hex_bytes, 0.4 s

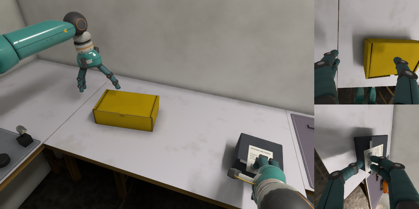R 273 455 295, 32 64 70, 27 -77 58, 16, tips 0 -17 146, 12 16 146, -12 16 147. L -212 432 653, 18 98 -3, 97 -18 -17, 126, tips 0 74 145, 12 -73 147, -12 -73 147. Base. Camera 537, 1 62 78, 100 -2 0

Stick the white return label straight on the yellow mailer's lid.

7FE80E7FB800800800F308008407FF8007CF8018007C9803800800800800800800000800800800800800800800800800800800800
